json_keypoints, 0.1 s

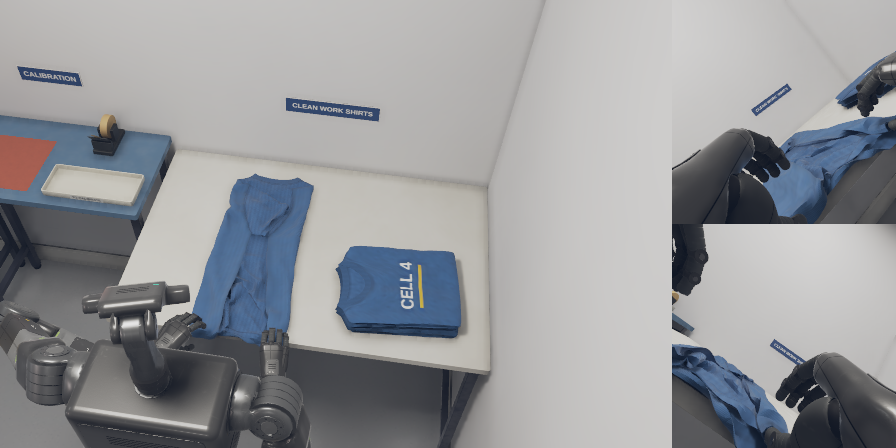R 379 -118 837, 82 15 -55, 54 10 84, 30, tips 15 24 124, 21 69 125, 4 70 125, -13 70 122, -28 72 109. L 344 75 872, 59 -26 -77, -70 32 -64, 50, tips 15 -14 125, 21 -79 125, 4 -79 125, -13 -80 122, -28 -81 110. Base. Camera -537 -375 2444, 65 6 -76, 14 -99 4
{"right": {"points": [279.7, -136.2, 902.2, 365.3, -120.7, 815.8, 392.1, -115.9, 857.7], "thumb": [15.0, 24.5, 123.9], "index": [20.7, 69.3, 125.1], "middle": [4.2, 69.6, 125.0], "ring": [-12.9, 70.1, 121.7], "little": [-27.9, 72.5, 109.4]}, "left": {"points": [273.2, 106.7, 963.7, 319.4, 86.1, 849.5, 367.9, 63.8, 894.4], "thumb": [14.9, -14.3, 124.6], "index": [21.2, -79.2, 125.2], "middle": [3.6, -78.9, 125.4], "ring": [-12.6, -79.9, 122.0], "little": [-27.7, -81.4, 109.6]}, "base": [0.0, 0.0, 0.000]}

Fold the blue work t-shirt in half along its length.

{"right": {"points": [288.4, -135.7, 902.0, 374.0, -120.2, 815.7, 400.7, -115.5, 857.5], "thumb": [15.2, 24.8, 124.1], "index": [20.7, 68.5, 124.9], "middle": [4.1, 70.1, 125.0], "ring": [-12.9, 70.0, 121.7], "little": [-27.9, 72.3, 109.4]}, "left": {"points": [273.2, 106.8, 963.8, 319.3, 86.1, 849.5, 367.9, 63.8, 894.5], "thumb": [15.1, -14.7, 124.6], "index": [21.2, -79.4, 125.2], "middle": [3.7, -79.0, 125.4], "ring": [-12.6, -80.1, 122.0], "little": [-27.7, -81.6, 109.6]}, "base": [-0.2, 0.0, 0.000]}
